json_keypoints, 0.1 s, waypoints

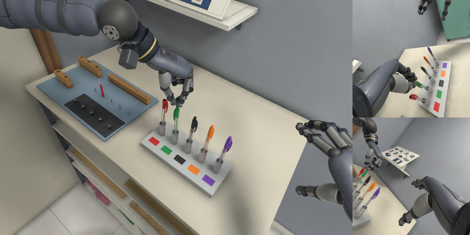R 536 -258 240, 55 48 -68, 51 46 73, 96, tips 15 -12 123, 21 106 124, 4 106 125, -13 107 122, -28 104 102. L 543 36 199, 4 -10 -99, -70 71 -10, 0, tips 16 -39 125, 25 -52 126, 6 -51 126, -10 -40 66, -21 -39 59. Base. Camera 214 -182 553, 58 38 -72, 61 -79 8
{"right": {"points": [470.7, -315.7, 322.0, 506.9, -284.2, 197.6, 566.0, -231.4, 282.3], "thumb": [15.0, -12.1, 123.1], "index": [21.1, 105.7, 124.2], "middle": [4.0, 106.4, 125.3], "ring": [-12.5, 106.7, 121.6], "little": [-28.2, 104.4, 102.2]}, "left": {"points": [538.4, 48.6, 318.7, 536.4, 43.3, 198.4, 550.4, 29.2, 200.4], "thumb": [15.5, -39.2, 124.7], "index": [24.7, -52.4, 126.1], "middle": [6.1, -51.5, 125.5], "ring": [-9.7, -40.0, 65.7], "little": [-21.5, -39.2, 59.2]}, "base": [0.0, 0.0, 0.000]}

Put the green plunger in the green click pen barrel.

{"right": {"points": [471.1, -316.6, 321.1, 507.7, -283.8, 197.2, 566.7, -232.1, 282.6], "thumb": [14.9, -12.0, 123.1], "index": [21.1, 105.6, 124.3], "middle": [3.9, 106.3, 125.3], "ring": [-12.6, 106.7, 121.6], "little": [-28.2, 104.3, 102.2]}, "left": {"points": [538.0, 48.5, 322.7, 536.5, 43.2, 202.4, 550.5, 29.1, 204.5], "thumb": [15.5, -39.8, 123.6], "index": [23.5, -52.2, 124.9], "middle": [6.0, -52.7, 125.6], "ring": [-9.8, -40.1, 65.5], "little": [-20.7, -39.4, 59.6]}, "base": [-0.2, 0.1, 0.000]}
